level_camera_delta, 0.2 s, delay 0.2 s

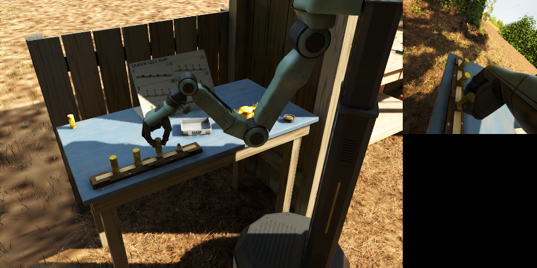R -185 697 1055, -2 100 -2, -99 -3 -11, 17, tips 20 36 148, 31 71 150, 8 73 149, -14 52 68. Base. Camera 1641, -1 53 85, 100 2 0

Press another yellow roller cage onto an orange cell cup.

R501508501500500500486t503515496i498491497m499495498r500500500 B500500500
